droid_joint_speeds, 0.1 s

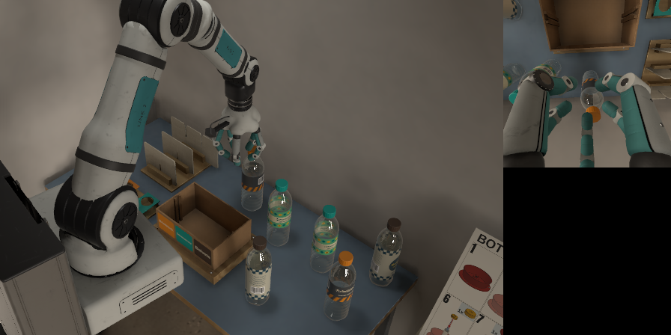R joints -23 31 107 0 41 -20, 534 201 250, 0 -1 -100, 73 69 0, 50, tips 0 -35 146, 30 -10 146, 19 26 146, -19 26 146, -30 -10 146. Torso joints 792. Base. Camera -215 -757 1294, 47 57 -67, 78 -62 2

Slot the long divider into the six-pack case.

[-0.32, 0.39, -0.56, 0.06, 0.26, 0.71, 0.78, 0.000, -0.098, 0.047, 0.199, -0.067, 0.097, 0.123, 0.170, 0.096, -0.123, 0.170, 0.096, -0.197, -0.067, 0.097, 0.000, 0.000, 0.000, 0.00]
